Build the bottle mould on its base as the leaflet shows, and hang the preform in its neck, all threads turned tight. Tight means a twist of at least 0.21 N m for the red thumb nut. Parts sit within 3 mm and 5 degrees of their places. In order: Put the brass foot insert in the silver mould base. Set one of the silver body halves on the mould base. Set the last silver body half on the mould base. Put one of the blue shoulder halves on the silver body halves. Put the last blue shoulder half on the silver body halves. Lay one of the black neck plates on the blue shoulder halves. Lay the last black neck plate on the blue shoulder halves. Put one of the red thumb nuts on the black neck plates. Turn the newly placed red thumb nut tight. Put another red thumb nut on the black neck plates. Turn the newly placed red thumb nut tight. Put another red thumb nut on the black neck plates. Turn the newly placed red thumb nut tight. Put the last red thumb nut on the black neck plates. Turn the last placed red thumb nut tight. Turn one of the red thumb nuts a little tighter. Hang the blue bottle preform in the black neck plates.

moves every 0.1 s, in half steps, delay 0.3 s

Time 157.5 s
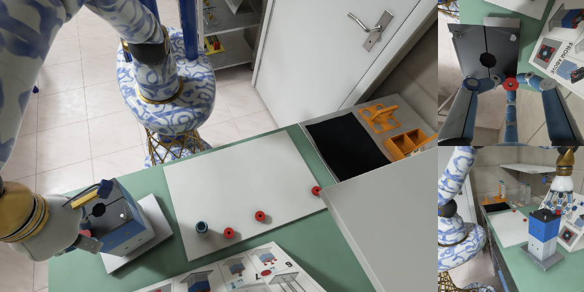C560 R443613268500600500499500400022t500481646i516509646m483511646e451539348

R497498501500618500500
R497498503500620500500
R498498504500620500500
R499498502500620500500i478490487m519481486
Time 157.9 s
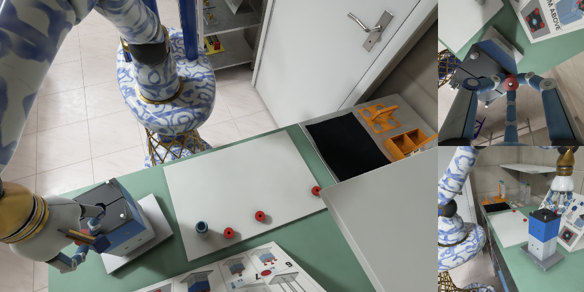C560 R442613268500600500421500438022t500481646i516509646m483511646e455540347

R499498502500618500500i477491486m517479486
R499498502500620500500
R500498500500622500500i475494486m515477486
R498498499499620502500
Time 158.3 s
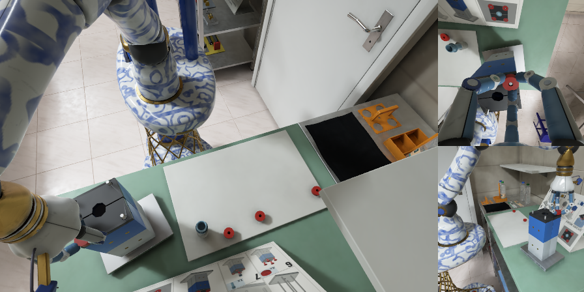C560 R442613268500600500403500523022t500481646i518507646m485512646e459540346

R496498500502612501500i471499486m514479487
R499498502500572500500i472504488m514475486
R497498501499528502500t501519490i472508488m512472486
Rt501518490i472510489m511470486
